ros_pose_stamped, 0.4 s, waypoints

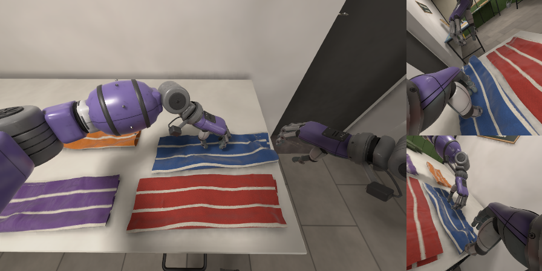R 408 -240 907, 24 20 -95, 73 61 31, 45, tips 15 17 125, 21 77 126, 4 77 126, -12 77 122. L 473 -35 839, -2 -2 -100, -7 100 -2, 36, tips 15 -21 125, 21 -73 125, 4 -73 125, -13 -74 122. Base. Head 0 52. Camera 170 0 1280, 62 0 -79, 0 -100 0
right_pose: {position: {x: 0.4084, y: -0.2398, z: 0.9070}, orientation: {x: 0.418, y: 0.895, z: 0.143, w: 0.067}}
right_gripper: {position: 0.0448}
right_thumb: {thumb_x: 0.0153, thumb_y: 0.0169, thumb_z: 0.1246}
right_index: {index_x: 0.0211, index_y: 0.0767, index_z: 0.1257}
right_middle: {middle_x: 0.0039, middle_y: 0.0767, middle_z: 0.1256}
right_ring: {ring_x: -0.0124, ring_y: 0.0770, ring_z: 0.1217}
left_pose: {position: {x: 0.4730, y: -0.0346, z: 0.8391}, orientation: {x: 0.034, y: -0.999, z: 0.009, w: 0.010}}
left_gripper: {position: 0.0364}
left_thumb: {thumb_x: 0.0146, thumb_y: -0.0215, thumb_z: 0.1245}
left_index: {index_x: 0.0213, index_y: -0.0727, index_z: 0.1253}
left_middle: {middle_x: 0.0036, middle_y: -0.0731, middle_z: 0.1253}
left_ring: {ring_x: -0.0127, ring_y: -0.0736, ring_z: 0.1221}
base: {forward: 0.0000, left: 0.0000, turn_left: 0.000}
head: {pan: 0.000, tilt: 0.907}

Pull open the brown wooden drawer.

right_gripper: {position: 0.0445}
right_thumb: {thumb_x: 0.0151, thumb_y: 0.0165, thumb_z: 0.1245}
right_index: {index_x: 0.0211, index_y: 0.0765, index_z: 0.1257}
right_middle: {middle_x: 0.0039, middle_y: 0.0766, middle_z: 0.1256}
right_ring: {ring_x: -0.0125, ring_y: 0.0768, ring_z: 0.1217}
left_pose: {position: {x: 0.4728, y: -0.0380, z: 0.8404}, orientation: {x: 0.034, y: -0.999, z: 0.010, w: 0.010}}
left_gripper: {position: 0.0458}
left_thumb: {thumb_x: 0.0150, thumb_y: -0.0156, thumb_z: 0.1245}
left_index: {index_x: 0.0214, index_y: -0.0789, index_z: 0.1254}
left_middle: {middle_x: 0.0041, middle_y: -0.0786, middle_z: 0.1254}
left_ring: {ring_x: -0.0127, ring_y: -0.0792, ring_z: 0.1214}
base: {forward: 0.0001, left: 0.0000, turn_left: 0.000}
head: {pan: 0.000, tilt: 0.909}
